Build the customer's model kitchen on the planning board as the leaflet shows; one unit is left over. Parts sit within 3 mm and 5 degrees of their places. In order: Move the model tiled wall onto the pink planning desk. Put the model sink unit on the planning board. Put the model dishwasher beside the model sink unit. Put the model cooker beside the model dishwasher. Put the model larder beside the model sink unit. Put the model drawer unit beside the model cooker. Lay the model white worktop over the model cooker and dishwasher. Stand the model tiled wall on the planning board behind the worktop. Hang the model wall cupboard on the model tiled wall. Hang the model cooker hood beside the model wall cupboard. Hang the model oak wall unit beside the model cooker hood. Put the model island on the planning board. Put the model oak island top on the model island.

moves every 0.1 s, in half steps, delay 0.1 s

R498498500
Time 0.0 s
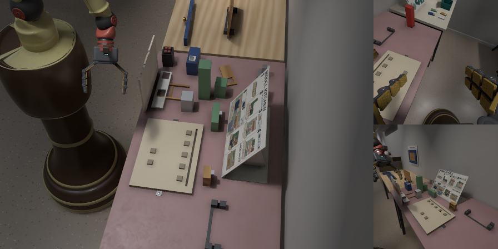C552 R411791515495568427404476484132e373649579

R498498502
R499496504500500500491
R502496518502502498500
R511496535501504496474
R520496560503506495500
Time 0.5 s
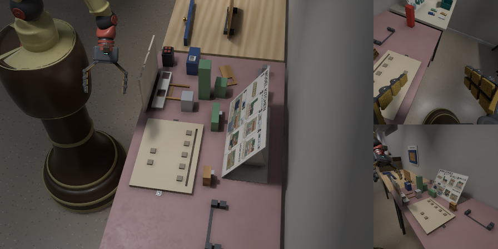C552 R412791517495568427404476485127e373649580

R528496585505506495469
R534496598505508493500
R534496602507508491469
R534496602507510493500
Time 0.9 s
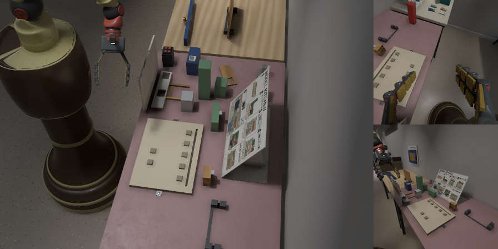C552 R418791532494570429403480489093e375649587

R534498604509510493469
R535502606509510493500
R535504608509510491471
R535504608507510493500
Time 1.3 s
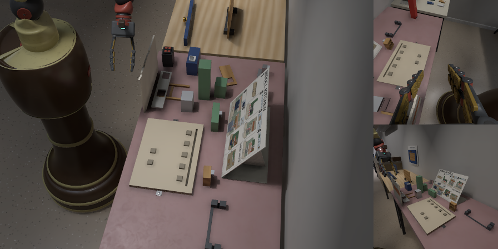C552 R426791555493573432401486495056e378649596

R535502606507512493483
R535504608509512493500
R538504614509512491500
R538508616509512491500
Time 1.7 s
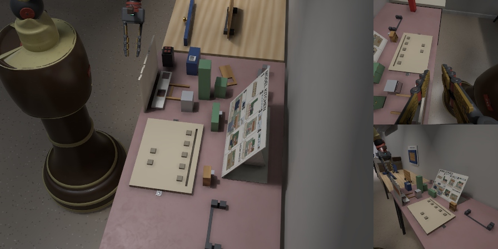C552 R434792578492576436400492502030e383652606

R536514614509512493500
R532522603509510495500
R530532587507510495500
R522544558507510495500
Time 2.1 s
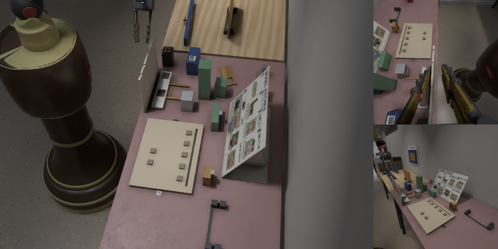C552 R442795602491579440401497510030e389657617

R514556530505508495500
R506554503505506495500
R500546486
R498528482
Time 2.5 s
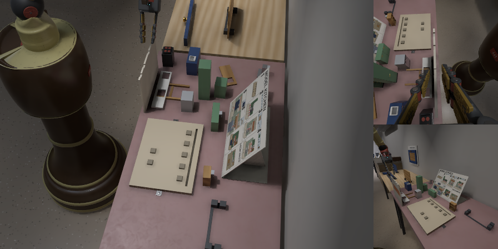C552 R446806610490581442401499516030e396665622

R496516484
R497504492
hold
hold
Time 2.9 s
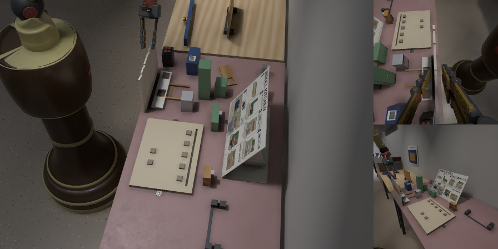C552 R445811607490582443401500517030e398667622

hold
hold
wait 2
R495494497
R495494495
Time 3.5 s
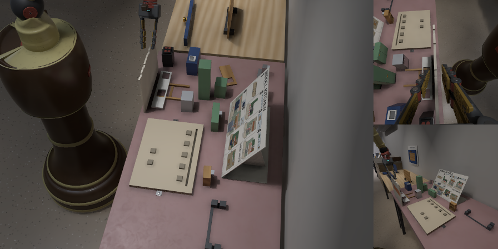C552 R445811607490582443401500516030e398667622

hold
hold
hold
R497500496
R497504492
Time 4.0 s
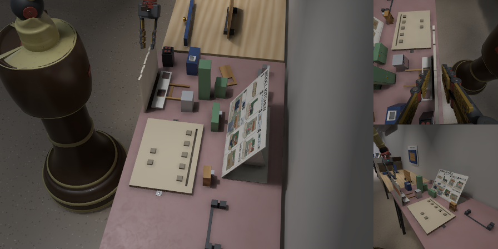C552 R445810607490582443401500516030e398666622

R496512484498500500500
R495522478498502500500
R494532473
R495538466
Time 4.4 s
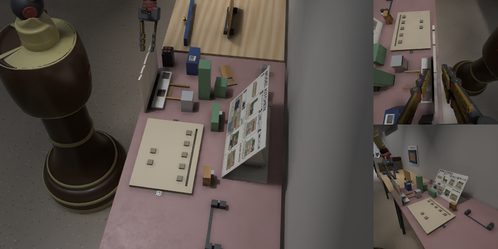C552 R445813605490581443401500517030e400668621

R493540467
R492536471500500498487
R493524479
R494512487
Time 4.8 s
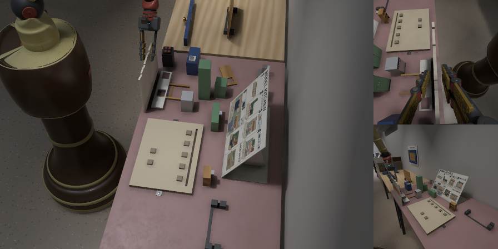C552 R444822598490581443402500518030e404673620

R497502494
hold
hold
R500496498500500500476
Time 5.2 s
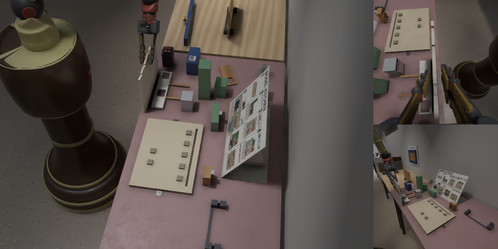C552 R443824597490581442402500517024e405674619

hold
hold
hold
hold
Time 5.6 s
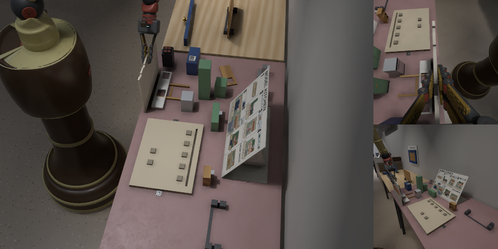C552 R444824597490581442402500517008e405674619

hold
hold
hold
R498494498
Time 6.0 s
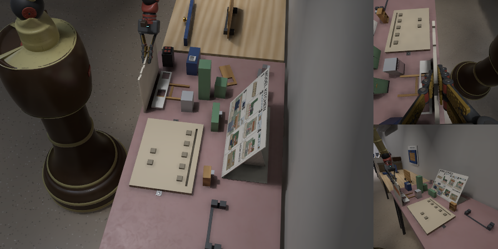C552 R444824597490581442402500517007e405674619

R497486496
R497466496
R497448496
R498434486
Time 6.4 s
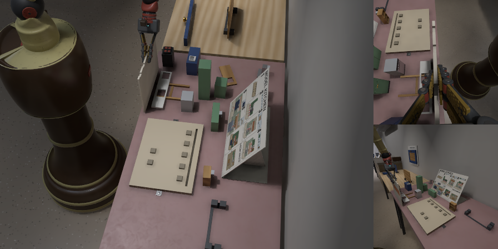C552 R444821597490581442402500517007e404672619

R496434470
R500442441
R500454413
R503468393
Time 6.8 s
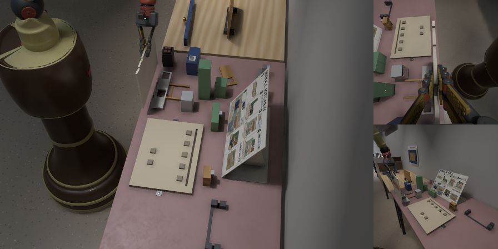C552 R443809591490581443402500517007e397664613

R502478383
R501484375498498500500
R500488371
R500490371
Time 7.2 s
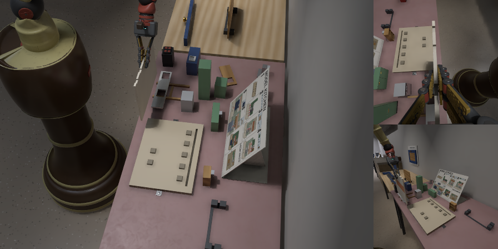C552 R444805567490582443401500517007e395659599

R500492371
R501492373
R501492375
R501492375
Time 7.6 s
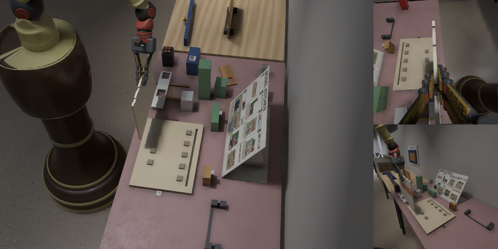C552 R444804540490582443401500517007e394659585

R501494375
R501496375
R503494374
R501494375
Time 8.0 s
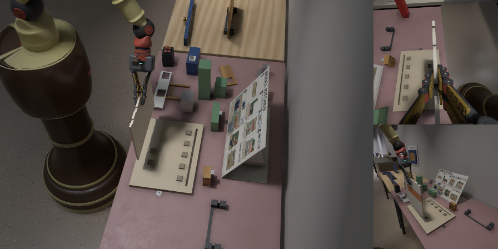C552 R445803514490582443401500517007e394661572

R501494375
R501494375
R503494374
R501496377
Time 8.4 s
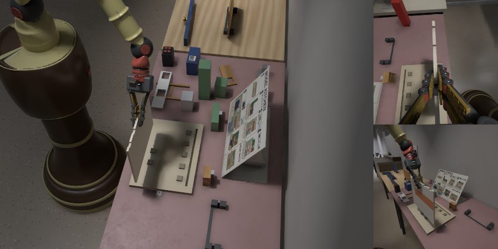C552 R445803487490582443401499517007e394664558

R501494377
R501496377
R503496376
R501500375
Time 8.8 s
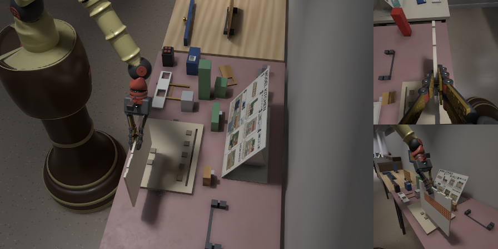C552 R445803461490582443401499517007e394670544

R501500373
R501504375
R502506381498498498500
R501514391
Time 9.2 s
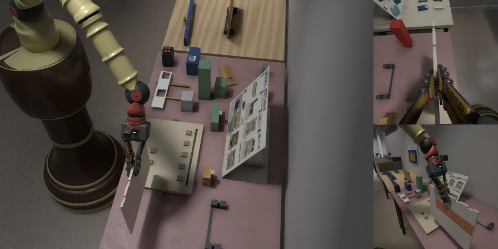C552 R445805434490582444401499517007e394679529

R501520401
R500532425
R499540450
R501546476
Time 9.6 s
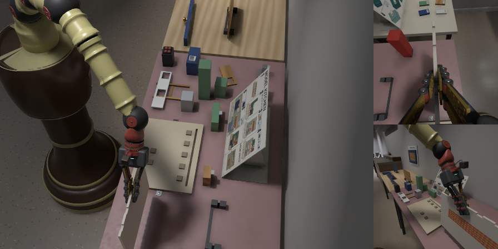C552 R445810413490582444401499517007e395692518

R501542494
R501528504
R499512504
R498500502
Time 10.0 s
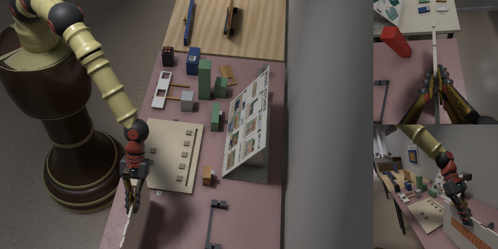C552 R445820409490581443401500516007e397700514

hold
hold
hold
hold
hold
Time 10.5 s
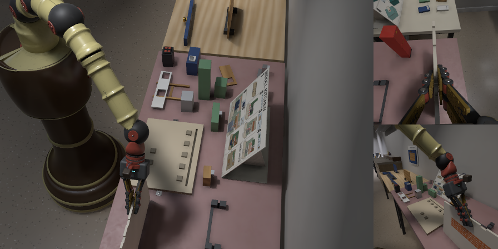C552 R445820409491582443401500516007e397700514

R497494506
R497494508
hold
hold
hold
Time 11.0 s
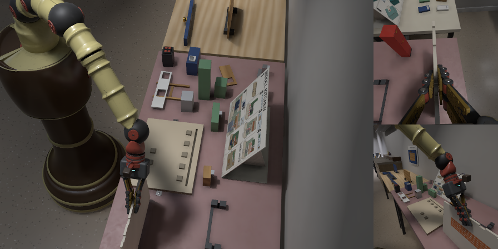C552 R445820410491581443401500516007e397700514

hold
R499498504
R499502504
R499506504
R498506502
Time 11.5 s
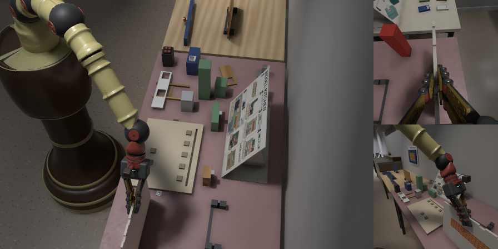C552 R446821410491582443401500516007e397701514

R496506503
R496504503
R496502503
R499500504
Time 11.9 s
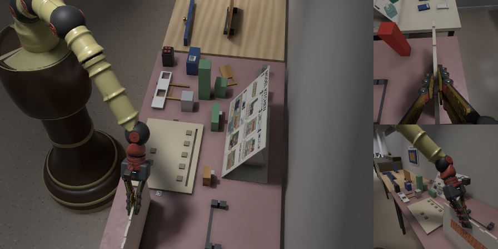C552 R446824410491582443401500516007e397702514

R499500504
R498502502
R496504503
R496494503
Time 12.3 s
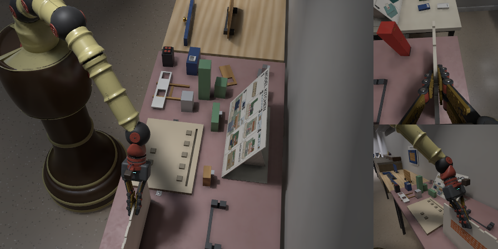C552 R446824410491581443401500516007e398703514

hold
hold
hold
hold
hold
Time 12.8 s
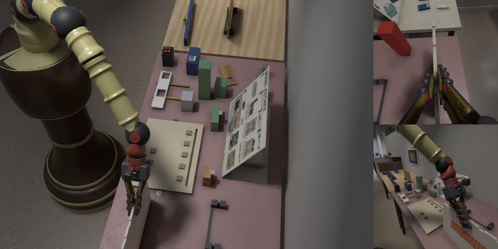C552 R446824410491581443401500516007e398703514

R496496503500500500515
hold
hold
hold
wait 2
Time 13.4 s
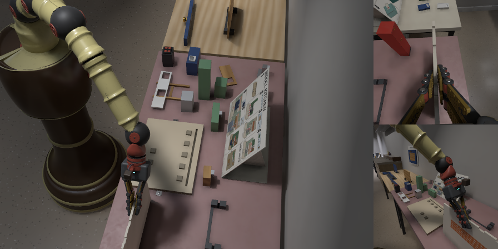C552 R446824410491581443401500516011e398703513

hold
hold
hold
hold
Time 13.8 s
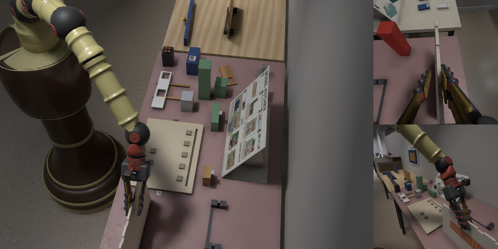C552 R446824410490582443401500516022e398703513

R498496502500500500497
hold
R498496502500500500494
R499494504
hold
R498494502
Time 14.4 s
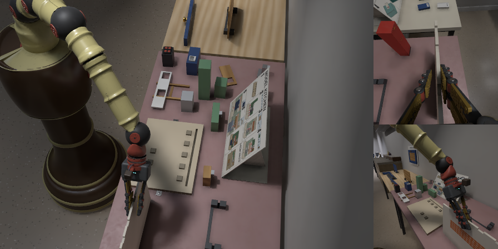C552 R446824410490582443401500516017e398703513

R498496502
R498496502500500500496
hold
hold
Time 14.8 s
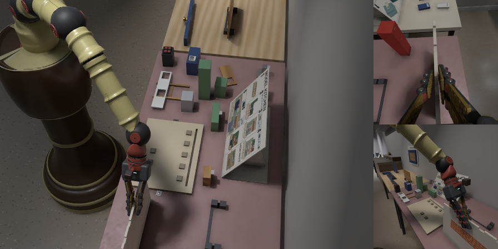C552 R446824410490582443401500516012e398703513

hold
hold
hold
hold
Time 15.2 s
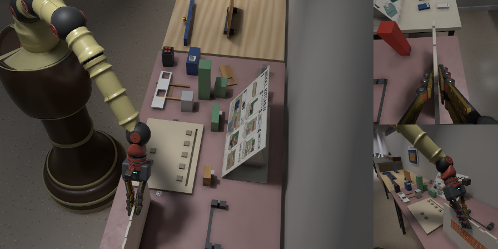C552 R446824410490582443401500516012e398703513

hold
R496496503500500500524
hold
hold
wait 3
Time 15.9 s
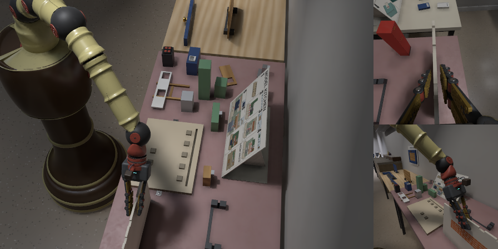C552 R446824410490582443401499516026e398703513

hold
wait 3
R499492504
R499486508
R500472518
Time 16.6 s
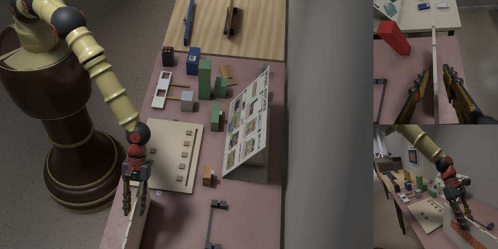C552 R446824410490582443401499516036e398703513

R502458530
R503448538
R504444542
R511442551499504494500
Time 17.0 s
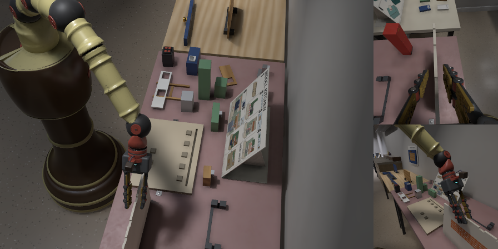C552 R447817415491582443401500516036e397696517

R521442562500508488505
R535448578500510482500
R546458589501514476509
R558472599502518471500
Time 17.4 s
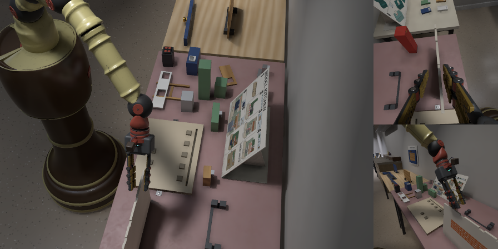C552 R452806428495582443402508520036e396684526

R564482602504518469512
R569490604506518469500
R570492601508518469504
R568492602510520470500
